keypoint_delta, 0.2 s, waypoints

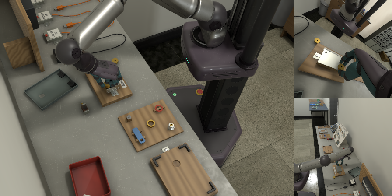R -88 950 761, 0 100 0, 94 0 33, 17, tips 15 30 124, 24 63 125, 6 62 125, -10 43 55, -22 42 50. Base. Camera 1013, 4 80 59, 100 -6 0

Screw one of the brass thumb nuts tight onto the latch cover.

R499502499514499512488499490t501512497i499495498m500494498r500500500l501499500 B500499500
